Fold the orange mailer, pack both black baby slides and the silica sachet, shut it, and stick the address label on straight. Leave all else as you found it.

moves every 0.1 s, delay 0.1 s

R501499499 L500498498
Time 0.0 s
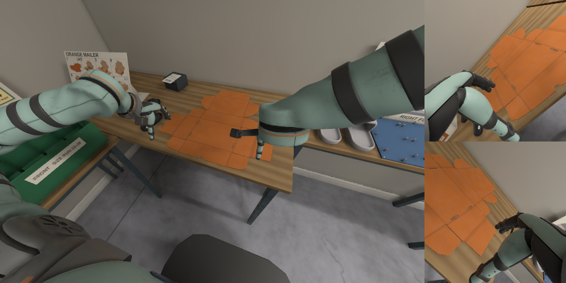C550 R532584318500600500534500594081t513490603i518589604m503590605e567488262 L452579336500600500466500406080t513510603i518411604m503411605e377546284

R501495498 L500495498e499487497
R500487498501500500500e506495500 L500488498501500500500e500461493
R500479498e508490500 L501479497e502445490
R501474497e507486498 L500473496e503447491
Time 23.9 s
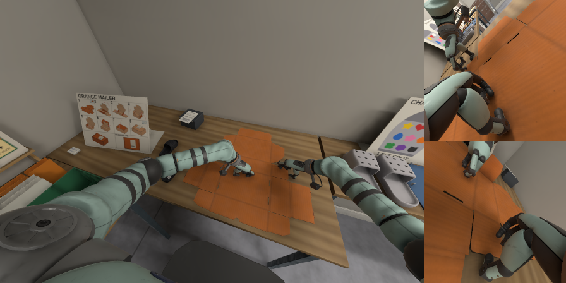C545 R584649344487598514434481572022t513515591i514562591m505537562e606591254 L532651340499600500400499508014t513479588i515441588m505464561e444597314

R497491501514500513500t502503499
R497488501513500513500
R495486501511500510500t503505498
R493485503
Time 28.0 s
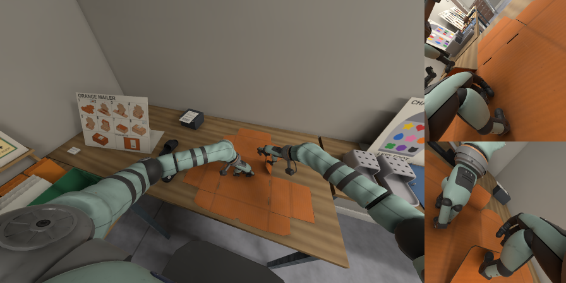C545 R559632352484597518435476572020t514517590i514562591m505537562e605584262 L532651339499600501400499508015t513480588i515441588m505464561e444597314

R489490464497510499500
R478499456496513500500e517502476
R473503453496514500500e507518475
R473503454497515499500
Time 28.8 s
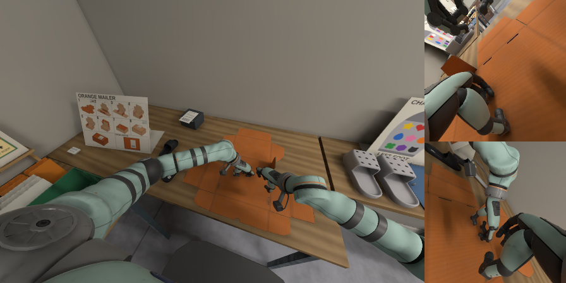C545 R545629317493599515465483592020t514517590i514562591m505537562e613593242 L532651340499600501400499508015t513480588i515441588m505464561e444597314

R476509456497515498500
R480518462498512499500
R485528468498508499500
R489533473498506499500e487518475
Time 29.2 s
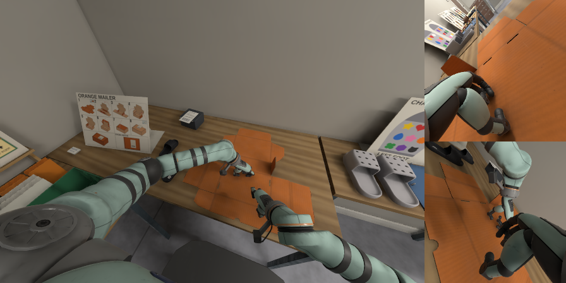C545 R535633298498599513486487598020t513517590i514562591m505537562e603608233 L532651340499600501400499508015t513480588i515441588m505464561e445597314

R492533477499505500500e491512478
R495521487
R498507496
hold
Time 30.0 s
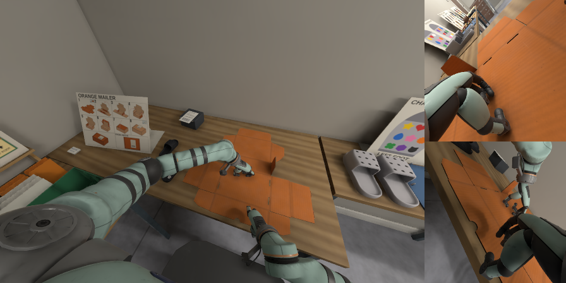C545 R531647289499599512493488599020t513517590i514562591m505537562e599613224 L532651340499600501400499508015t513480588i515441588m505464561e444597314

R500508502498499500500
R501505504
R502501506499500500500
R502501507
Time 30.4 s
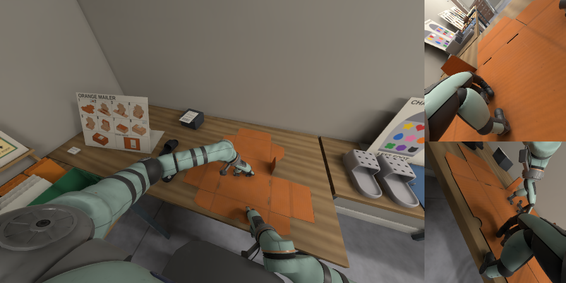C545 R531650290499600509491491599020t513517590i514562591m505537562e599613225 L532651340499600501400499508015t513480588i514441588m505464561e444597314

R502500507501500500500
R502498504508500501500t500499501
R502497503516500501500t500500501
R501495502519500501500e506498484 L497511499
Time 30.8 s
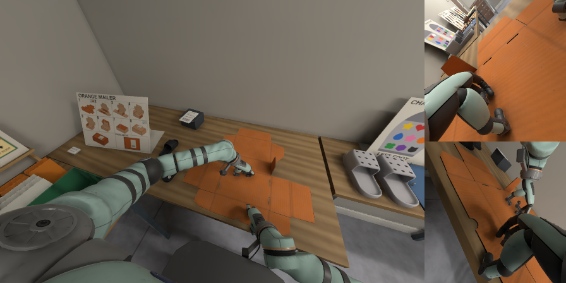C545 R532650292498599514491486599022t514515591i514562591m505537562e599613225 L532651340499600501400499508015t513480588i514441588m505464561e445597314

R501493501519500502500t499502500e506498485
R502489502518500502500t498503499e505498485
R502486503516500502500e503499488
R502485505511500501500t497505498e503498496
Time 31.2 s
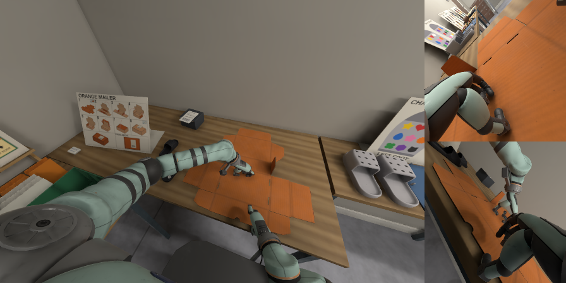C545 R532647292496592540492460591024t516513592i514562591m505537562e601612218 L532651340499600501400499508014t513479588i514441588m505464561e444597314

R502485508t497507497e503497503
R503484512t496508497e503496508
R504484514
R505485518499499499500t496509497
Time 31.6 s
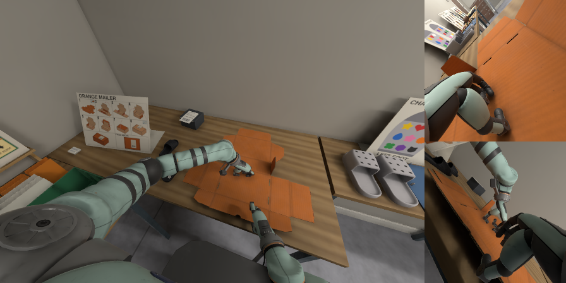C545 R533640294495588548493452587024t516513591i514562591m505537562e603611218 L532651340499600501400499508014t513479588i514441588m505464561e445597315

R506487521497497499500t496509498
R507491524496494499500
R507494526496492499500t497507499
R507498528498490499500
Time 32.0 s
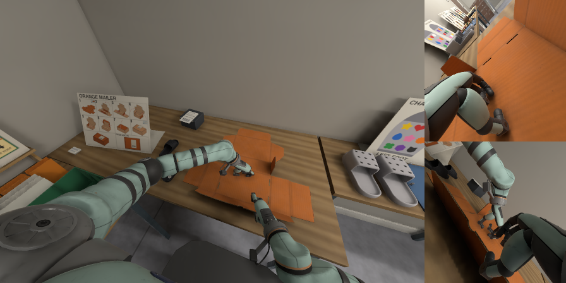C545 R535633300494590544488456589019t514518588i514562591m505537562e606608226 L532651341499600501400499508014t512479588i514441588m505464561e445597315

R507502530499489500500t499502501e517473526
R507506530497488500500t500497503
R507506529496487499500t500497503
R506508525494487497500t500497503
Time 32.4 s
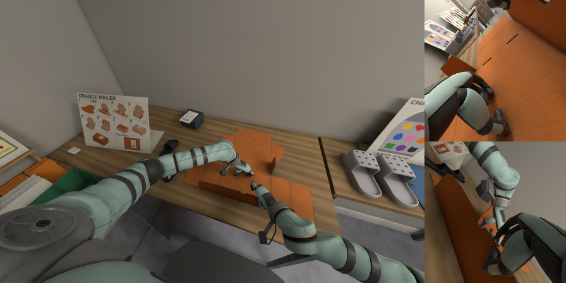C545 R537633310488592539473460587015t512522588i514562591m505537562e613596236 L532651340499600500400499508015t512480588i515441588m505464561e444597314

R505510522492488497500t500497502
R505510519492490497500t500497502
R504510515494492497500t500497502
R502506509497495498500t499497501
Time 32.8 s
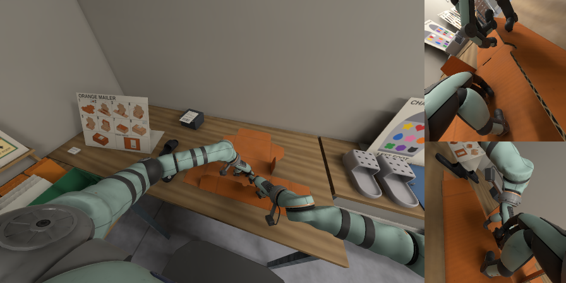C545 R539638319486595527456470585018t513519590i514562591m505537562e615584248 L532651340499600501400499508015t512480588i515441588m505464561e444597314

hold
Rt498498501
R501502503t497498502
hold
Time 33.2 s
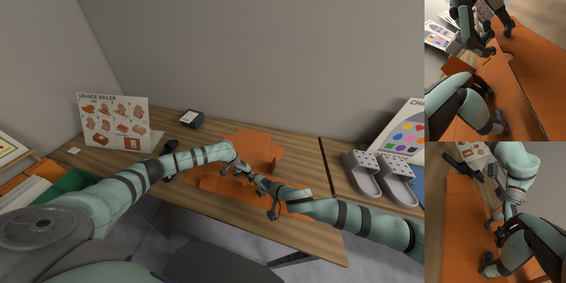C545 R540639321487596524452473584020t515517590i514562591m505537562e615581252 L532651340499600501400499508015t512480588i515441588m505464561e445597314

hold
hold
Rt496499502
hold
hold
hold
Rt496499501
hold
Rt495499501
R502502503
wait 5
Rt495500501
hold
Rt494500501
hold
hold
R500494496498505499500t493493502i499506500
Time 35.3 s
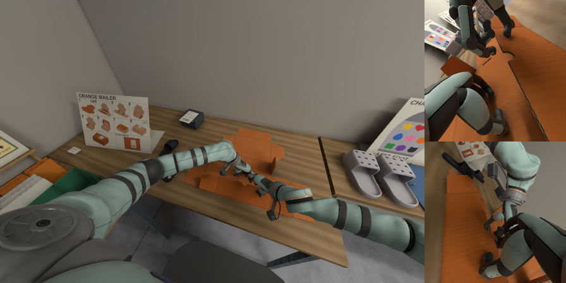C545 R540639321487596523452473584021t514516590i514562591m505537562e615581252 L532651340499600501400499508015t512480588i514441588m505464561e445597315

R498484488497511499500t491486505i499511504
R497475485499511499500t491478509i499516511e503500496
R498471485500509499500t494478508i500513513
R505476482500501497500t497486505
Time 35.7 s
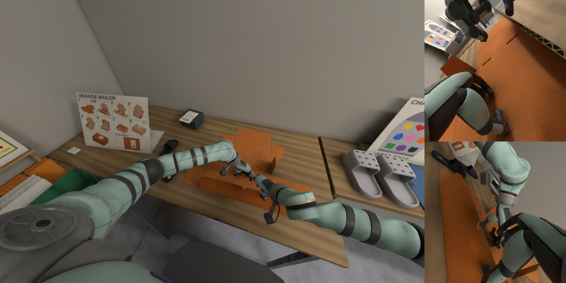C545 R539631315491597523464476590045t505499599i512577600m505537562e616581250 L532651339499600501400499508015t512480588i515441588m505464561e444597314

R514485479500491493500t501497502i501503503
R519492480501486492500t503503502i500501501
R521495481501485492500t508505503
R522497481500485491500t508504502
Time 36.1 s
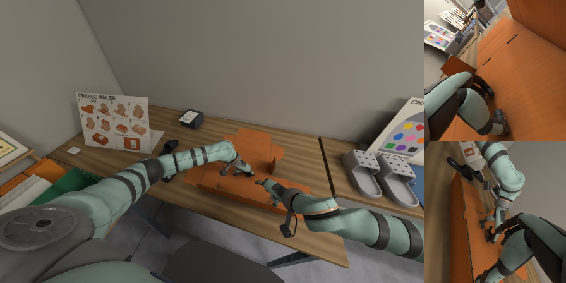C545 R545625306498597524451478584055t506493602i513583605m505537562e622573245 L532651339499600501400499508015t512480588i515442588m505464561e444597314

R521497481500484491500
R521497481500484491500
R521497481500484491500
R521497481500484492500
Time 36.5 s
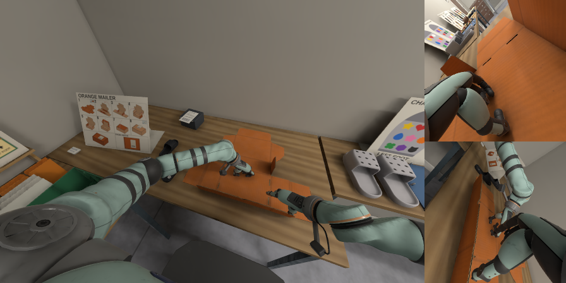C545 R555624297505597525430486570051t512496604i513583606m505537562e628560237 L532651340499600501400499508015t512480588i515442588m505464561e444597314

R521497482500485492500
R521496482500485491500
R521497481500484491500e501466488
R520502481500484491500
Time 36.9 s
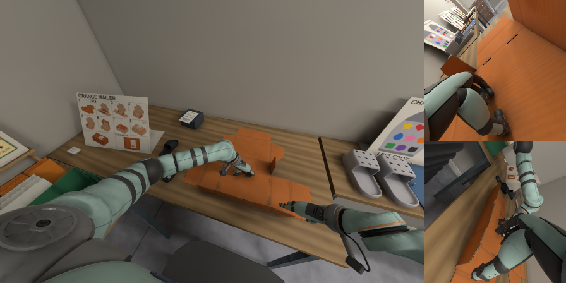C545 R565623289512595528414496551051t513496604i513583606m505537562e631547229 L532651340499600501400499508015t512480588i515442588m505464561e444597314

R519508483499486492500
R513519490499491495500
R506530496499495497500
R502535499
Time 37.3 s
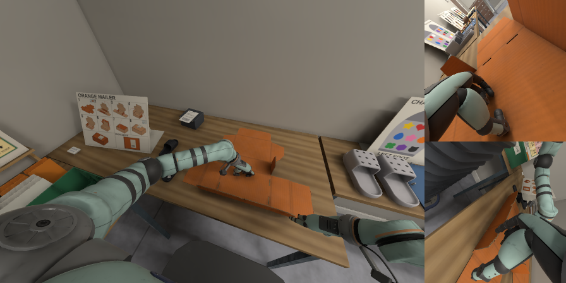C545 R572629283515594530407504535051t513496604i513583606m505537562e631540226 L532650340499600501400499508015t512480588i515442588m505464561e444597314

R500533501
R499519501
hold
hold
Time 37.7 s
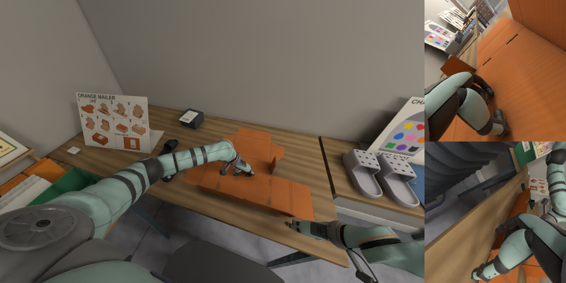C545 R572640282516594530406505534051t513496604i513583606m505537562e631550229 L532650339499600501400499508015t512480588i515442588m505464561e444597314

R499499501
R500501502
R503506507
R506510513
R508507518
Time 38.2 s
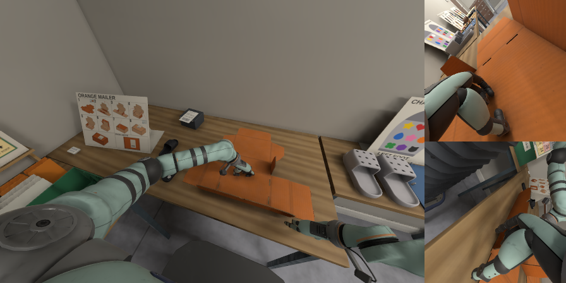C545 R573642284516594530406505534051t513496604i513583606m505537562e631551230 L532650340499600501400499508015t512480588i515442588m505464561e444597314

R508502520
R506499521499500501500
R504499523497500501500
R500499524494500502500
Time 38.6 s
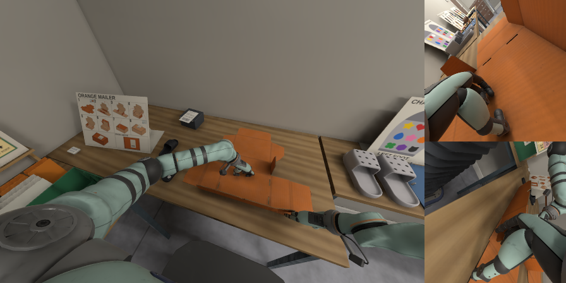C545 R577644292515594529406504534051t513496604i513582606m505537562e629549238 L532650339499600501400499508015t512480588i515442588m505464561e444597314

R497499524492500502500
R494498524490500502500
R491498523489501503500
R488498522488501504500i499501499e454483547
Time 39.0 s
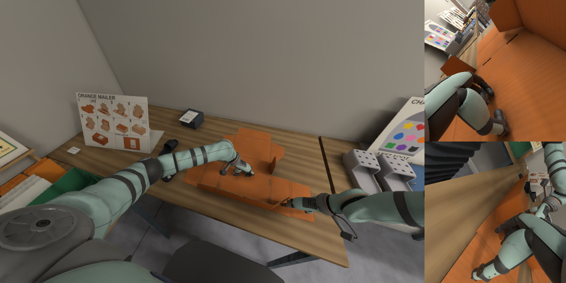C545 R576644302511598519406504533051t513496604i513582606m505537562e617538259 L532650339499600501400499508015t512480588i515442588m505464561e444597314

R485498519487500504500i499502499e462493534
R483498515486500504500e471501524
R481499512485500504500e475505519
R479500508485500504500e476507517
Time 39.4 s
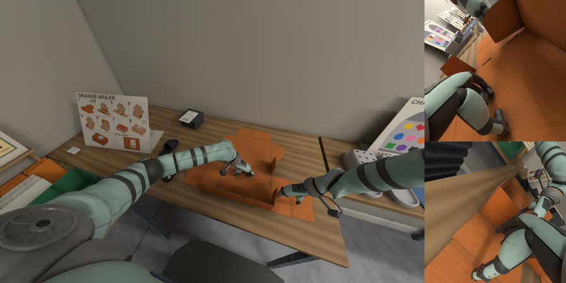C545 R570644309505600500406504533051t513496604i512582605m505537562e601534275 L532651339499600501400499508015t512480588i515442588m505464561e444597314

R478500505487500504500e479508514
R478500502488500504500i500502499e483509511
R478500498489500504500e485508509
R479500494491500503500e490507506
